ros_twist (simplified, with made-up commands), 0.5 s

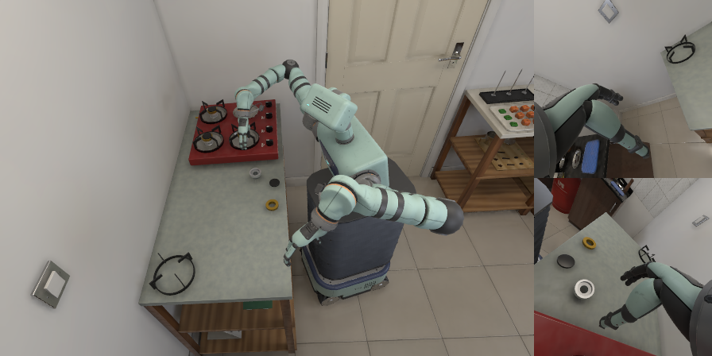R 423 -298 180, 1 1 -100, 46 89 2, 71, tips 13 -2 105, 20 81 106, 5 81 105. L 400 427 385, 0 0 -100, -97 -26 0, 81, tips 13 10 103, 18 -89 104, 3 -90 105. Base. Camera 530 816 1118, -11 -67 -73, -96 26 -9

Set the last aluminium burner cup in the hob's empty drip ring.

right_twist: {linear: {x: -0.015, y: 0.108, z: -0.156}, angular: {x: -0.03, y: 0.01, z: 0.34}}
right_gripper: {position: 0.070}
right_thumb: {thumb_x: 0.000, thumb_y: 0.000, thumb_z: 0.000}
right_index: {index_x: 0.000, index_y: 0.000, index_z: 0.000}
right_middle: {middle_x: 0.000, middle_y: 0.000, middle_z: 0.000}
left_twist: {linear: {x: 0.000, y: 0.001, z: 0.000}, angular: {x: 0.00, y: 0.00, z: 0.00}}
left_gripper: {position: 0.081}
left_thumb: {thumb_x: 0.000, thumb_y: 0.000, thumb_z: 0.000}
left_index: {index_x: 0.000, index_y: 0.000, index_z: 0.000}
left_middle: {middle_x: 0.000, middle_y: 0.000, middle_z: 0.000}
cmd_vel: {linear: {x: 0.000, y: 0.000}, angular: {z: 0.000}}
